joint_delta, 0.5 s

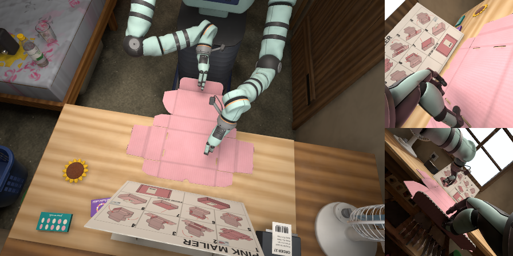R joints 69 25 -86 129 61 -157 167, 406 0 790, 42 1 -91, 91 1 42, 10, tips 13 38 103, 17 73 108, 3 49 106. L joints 65 14 -16 72 50 -93 39, 680 70 811, 0 0 -100, -94 34 0, 34, tips 13 -7 93, 12 -71 93, 5 -37 62. Torso joints 156. Base. Camera 961 2 1600, -39 -1 -92, -15 99 5

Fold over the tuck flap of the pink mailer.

R419479536516460450460490t501512495i500501500m501491496 L500500500499499502499501t500500500i500500501m500500500 B500500500
